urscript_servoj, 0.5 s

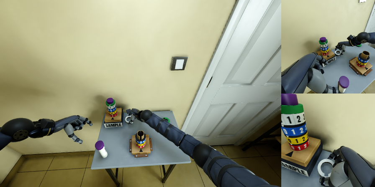R joints 39 11 -55 73 25 -44 60, 617 49 39, 1 50 -87, 100 1 1, 34, tips 15 13 125, 15 81 126, 6 43 69, -10 40 61, -21 40 55. L joints 12 84 -26 127 84 -36 34, 423 242 216, -11 -49 -86, -98 21 1, 51, tips 15 -2 125, 15 -92 126, 6 -44 74, -10 -40 66, -22 -39 60. Torso joints 744. Base. Camera 136 -4 685, 76 -4 -64, -6 -100 0
servoj([0.6802, 0.1975, -0.9653, 1.2681, 0.4341, -0.7734, 1.0530]) # right
rq_move(164) # right
set_thumb([0.015, 0.013, 0.125]) # right
set_index([0.015, 0.081, 0.126]) # right
set_middle([0.006, 0.043, 0.069]) # right
set_ring([-0.010, 0.040, 0.061]) # right
set_little([-0.021, 0.040, 0.055]) # right
servoj([0.2016, 1.4667, -0.4578, 2.2137, 1.4642, -0.6327, 0.5946]) # left
rq_move(120) # left
set_thumb([0.015, -0.002, 0.125]) # left
set_index([0.015, -0.092, 0.126]) # left
set_middle([0.006, -0.044, 0.074]) # left
set_ring([-0.010, -0.040, 0.066]) # left
set_little([-0.022, -0.039, 0.060]) # left
set_torso([0.744])
set_base([0.000, 0.000, 0.0000])

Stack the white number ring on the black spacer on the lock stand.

servoj([0.6051, 0.3176, -0.8949, 1.7548, 0.2768, -1.1178, 1.2667]) # right
rq_move(203) # right
set_thumb([0.015, 0.024, 0.124]) # right
set_index([0.015, 0.070, 0.125]) # right
set_middle([0.006, 0.044, 0.063]) # right
set_ring([-0.010, 0.041, 0.057]) # right
set_little([-0.021, 0.041, 0.052]) # right
set_base([0.000, 0.000, -0.0001])
